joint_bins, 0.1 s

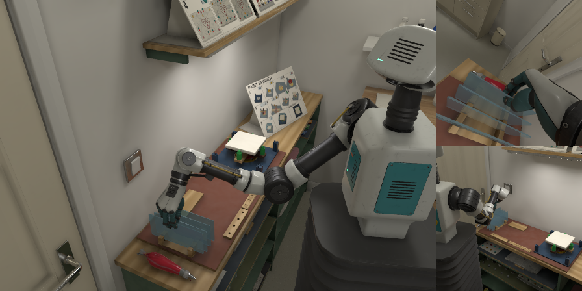R joints 41 -9 73 30 -94 -58, 582 -47 132, 3 7 -100, 34 94 7, 0, tips 15 39 124, 24 53 125, 6 54 125, -10 40 58, -21 40 53. Torso joints 443. Base. Camera 331 759 970, 10 -84 -54, -99 -12 -1

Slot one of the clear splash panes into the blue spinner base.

131 128 132 128 122 132 1 128 128 128 128 128 128 128 128 128 128 128 128 128 129 127 128 128 128 128
